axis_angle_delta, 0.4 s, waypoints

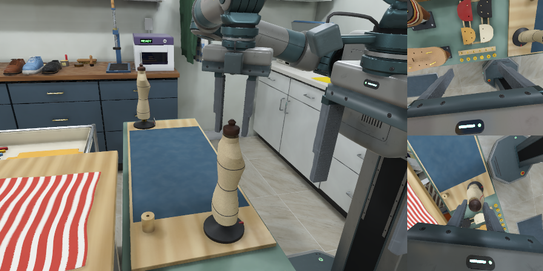R 530 64 289, 0 0 -100, -84 54 0, 46. L 474 353 298, 0 0 -100, 0 -100 0, 128. Base. Camera 741 579 509, -25 -88 -40, -96 26 3

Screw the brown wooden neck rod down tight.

right position: 0.0 -0.2 0.0; rotation: 0.01 0.00 -1.00 17.7; gripper: 3.0
left position: 0.0 0.0 0.0; rotation: 1.00 -0.09 0.01 0.1
base: 0.0 0.0 0.0
